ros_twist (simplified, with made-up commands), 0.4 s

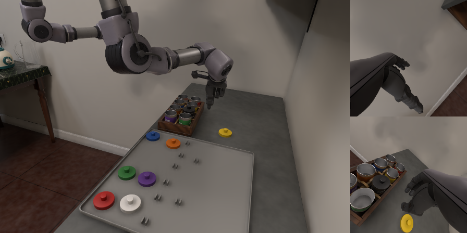R 459 -301 121, 0 0 -100, 82 57 0, 27, tips 15 26 124, 22 68 125, 5 68 126, -11 40 66, -27 38 59. L 454 349 131, 1 45 -89, -96 -25 -14, 96, tips 15 12 123, 26 -105 124, 5 -106 125, -16 -106 122, -40 -102 103. Base. Camera -246 -785 503, 64 61 -47, 71 -70 5

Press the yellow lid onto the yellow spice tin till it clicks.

right_twist: {linear: {x: 0.056, y: -0.159, z: -0.077}, angular: {x: 0.01, y: 0.01, z: -0.18}}
right_gripper: {position: 0.027}
right_thumb: {thumb_x: 0.000, thumb_y: 0.000, thumb_z: 0.000}
right_index: {index_x: 0.000, index_y: 0.000, index_z: 0.000}
right_middle: {middle_x: 0.000, middle_y: 0.000, middle_z: 0.000}
right_ring: {ring_x: 0.000, ring_y: 0.000, ring_z: 0.000}
right_little: {little_x: 0.000, little_y: 0.000, little_z: 0.000}
left_twist: {linear: {x: 0.000, y: 0.000, z: 0.000}, angular: {x: 0.00, y: 0.00, z: 0.00}}
left_gripper: {position: 0.096}
left_thumb: {thumb_x: 0.000, thumb_y: 0.000, thumb_z: 0.000}
left_index: {index_x: 0.000, index_y: 0.000, index_z: 0.000}
left_middle: {middle_x: 0.000, middle_y: 0.000, middle_z: 0.000}
left_ring: {ring_x: 0.000, ring_y: 0.000, ring_z: 0.000}
left_little: {little_x: 0.000, little_y: 0.000, little_z: 0.000}
cmd_vel: {linear: {x: 0.000, y: 0.000}, angular: {z: 0.000}}
